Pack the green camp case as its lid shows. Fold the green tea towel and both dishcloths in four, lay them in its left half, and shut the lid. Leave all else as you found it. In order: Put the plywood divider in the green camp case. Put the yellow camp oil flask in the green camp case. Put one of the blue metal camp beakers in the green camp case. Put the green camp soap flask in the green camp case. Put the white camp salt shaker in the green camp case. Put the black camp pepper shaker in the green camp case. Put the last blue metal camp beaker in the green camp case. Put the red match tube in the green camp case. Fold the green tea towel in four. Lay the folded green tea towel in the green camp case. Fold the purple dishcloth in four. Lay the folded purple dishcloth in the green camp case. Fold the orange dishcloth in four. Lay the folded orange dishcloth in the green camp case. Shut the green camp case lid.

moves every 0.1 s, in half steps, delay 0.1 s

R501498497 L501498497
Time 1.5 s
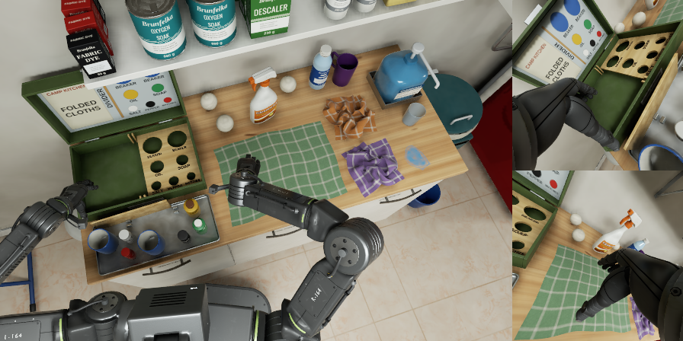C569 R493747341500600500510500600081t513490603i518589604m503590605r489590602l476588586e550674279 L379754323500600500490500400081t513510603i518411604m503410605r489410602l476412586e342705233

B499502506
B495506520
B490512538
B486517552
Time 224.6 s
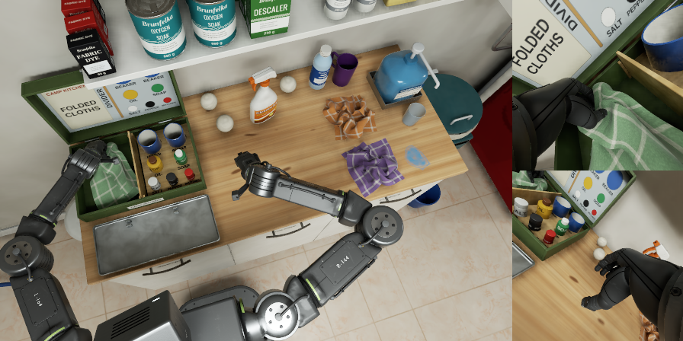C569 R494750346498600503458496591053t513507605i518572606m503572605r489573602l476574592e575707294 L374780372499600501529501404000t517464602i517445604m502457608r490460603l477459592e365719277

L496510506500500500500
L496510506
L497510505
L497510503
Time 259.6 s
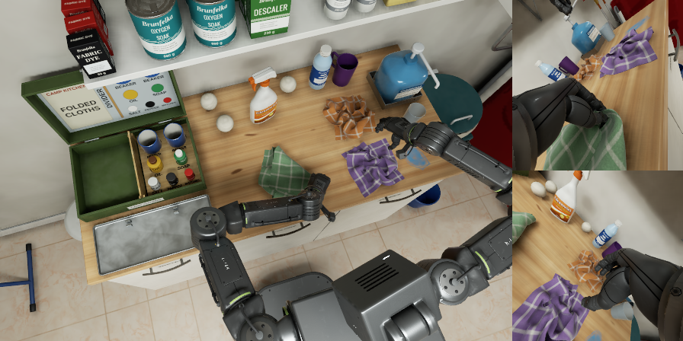C569 R603746374498600503458496590053t513507605i518572606m503572605r489573602l476574592e672706303 L558784345508598516454517413000t512470605i518458606m505458607r489462602l477460592e471731298

Lt501517499i500477500m498478499r500476501l500474500
Lt501521500i500477500r500481500
Li500483498m500485499r502490499
Lt500508500i500493499m500493499r501492499l502493499
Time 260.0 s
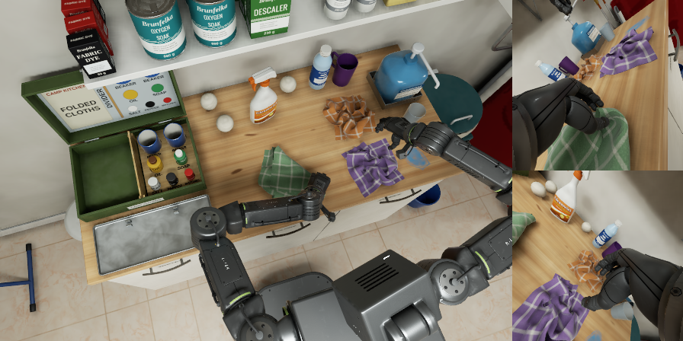C569 R603746374498600503458496590053t513507605i518572606m503572605r489573602l476574592e672706303 L557784345508598516454517413030t513482604i518439606m503439606r488440603l475437593e471731298

Lt500502500m500497500r501495499
hold
hold
hold
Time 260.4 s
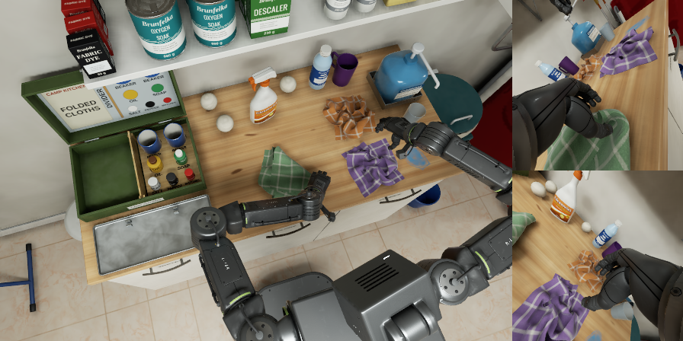C569 R603746374498600503458496590053t513507605i518572606m503572605r489573602l476574592e672706303 L558784345508598516454517413045t513489605i518432605m503432605r490432602l477430592e471731298

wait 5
L496478495
L492454494
L483426493e480450504
L474410492
L454412488498496501500
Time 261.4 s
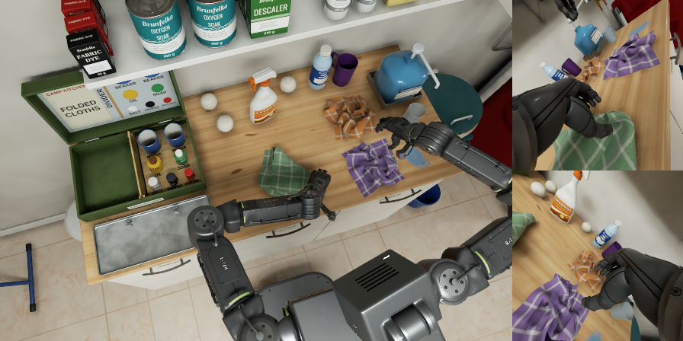C569 R603746374498600503458496590053t513507605i518572606m503572605r489573602l476574592e672706303 L556778345508598516454518413045t513489605i518432605m503432605r490432602l477430592e469728298

L434422484498492501500
L416436481498488501500
L409444479498488501500e430458454
L405450479496488501500e430458447
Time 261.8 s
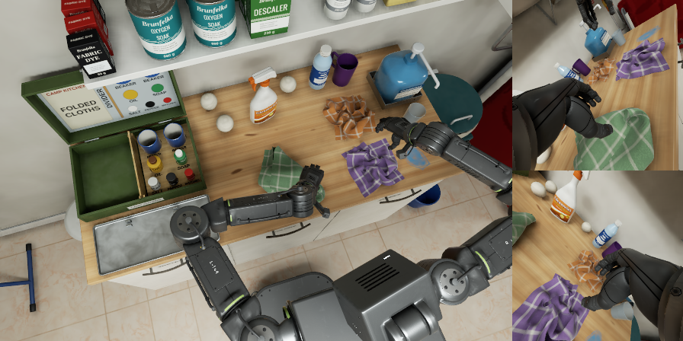C569 R603746374498600503458496590053t513507605i518572606m503572605r489573602l476574592e672706303 L546763343507599515457517411045t513489605i518432605m503432605r490432602l477430592e460718294

L405452479496488501500e433458442
L405452479496488501500e435460437
Re498498501 L405452479496488501500
L401456482496486501500
